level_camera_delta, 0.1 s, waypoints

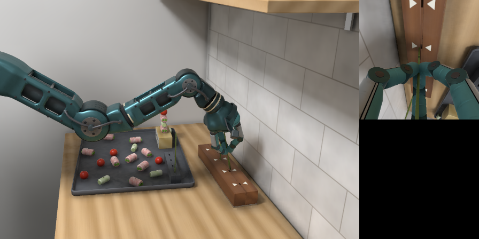R 140 458 1001, 21 93 29, -96 13 26, 0, tips 0 -8 152, 6 4 152, -7 4 152. Base. Camera 587, 0 35 94, 100 -1 0

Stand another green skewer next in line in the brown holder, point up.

R498503497499500500500t500506497i493495496m507494496 B500500500
